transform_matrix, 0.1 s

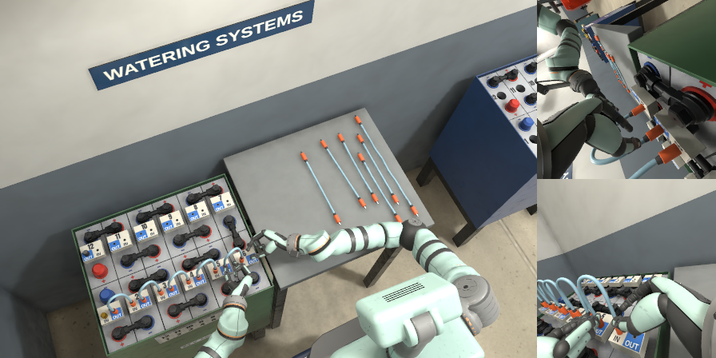R 473 168 950, -6 89 -44, 100 7 0, 5, tips 13 26 105, 14 51 104, 5 36 62. L 460 237 939, 94 14 -32, -14 99 0, 6, tips 13 -26 105, 13 -52 106, 6 -36 62. Base. Camera 34 356 2394, 39 -21 -90, -43 -90 2
right matrix: -0.033 0.998 -0.061 0.473 0.442 0.070 0.894 0.168 0.897 0.003 -0.443 0.950; gripper: 0.005; thumb: 0.013 0.026 0.105; index: 0.014 0.051 0.104; middle: 0.005 0.036 0.062
left matrix: -0.317 -0.143 0.938 0.460 -0.045 0.990 0.135 0.237 -0.947 0.001 -0.320 0.939; gripper: 0.006; thumb: 0.013 -0.026 0.105; index: 0.013 -0.052 0.106; middle: 0.006 -0.036 0.062
base: 0.000 0.000 0.000

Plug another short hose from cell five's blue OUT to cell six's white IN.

right matrix: -0.052 0.997 -0.061 0.469 0.461 0.079 0.884 0.140 0.886 0.018 -0.463 0.983; gripper: 0.004; thumb: 0.013 0.027 0.105; index: 0.013 0.051 0.105
left matrix: -0.337 -0.125 0.933 0.457 -0.038 0.992 0.119 0.218 -0.941 0.004 -0.339 0.948; gripper: 0.005; middle: 0.005 -0.036 0.062
